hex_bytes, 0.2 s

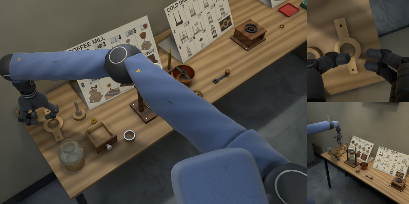R -480 1200 792, 0 100 0, -97 0 -23, 30, tips 0 -27 159, 15 26 160, -15 25 160. Base. Camera 2059, 0 81 59, 100 0 0

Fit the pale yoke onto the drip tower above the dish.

7B07FC986800800800CDA800800800800800800800800800800800800
